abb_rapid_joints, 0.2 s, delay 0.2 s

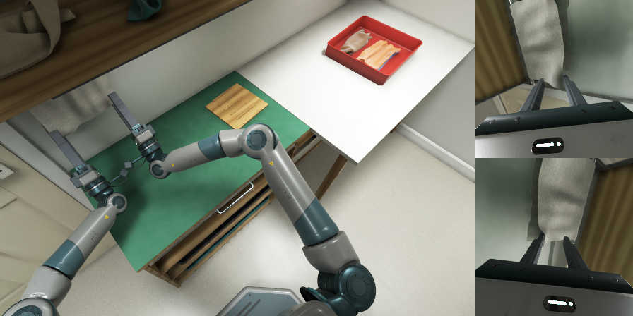R joints 106 16 -122 80 -25 -78 40, 899 -89 290, 82 1 57, -57 -1 82, 50. L joints 99 20 -113 81 -33 -77 34, 894 103 273, 82 0 58, 58 1 -82, 50. Torso joints 459. Base. Camera 201 15 903, 39 -35 -85, -66 -75 0
T_ROB_R: MoveAbsJ [105.9,16.0,-122.3,80.3,-25.2,-78.1,40.1], vmax, fine, tool0;
T_ROB_R: g_MoveTo 50.4;
T_ROB_L: MoveAbsJ [99.2,19.9,-113.2,81.5,-32.7,-76.8,33.8], vmax, fine, tool0;
T_ROB_L: g_MoveTo 49.6;
Set_torso [458.9];
Set_base [0.0,0.0,0.0];

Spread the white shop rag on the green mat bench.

T_ROB_R: MoveAbsJ [105.9,16.0,-122.3,80.4,-25.1,-78.2,40.0], vmax, fine, tool0;
T_ROB_L: MoveAbsJ [98.9,19.9,-113.2,81.5,-33.0,-77.0,33.8], vmax, fine, tool0;
Set_base [0.1,0.1,0.0];
